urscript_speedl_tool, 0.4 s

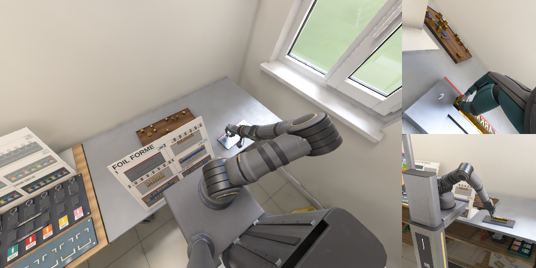R 165 723 459, -8 98 15, -63 -17 76, 5, tips 13 26 105, 13 52 106, 5 37 58. Base. Head -34 58. Camera 766, 0 84 54, 100 0 0

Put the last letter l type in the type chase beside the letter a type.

speedl(in_tool([0.000, -0.005, 0.006, 0.05, 0.00, 0.01]), a=5)
rq_move(255)
set_thumb([0.000, 0.000, 0.000])
set_index([0.000, 0.000, 0.000])
set_middle([0.000, 0.000, 0.000])
set_base([0.000, 0.000, 0.000])
set_head([0.00, 0.00])
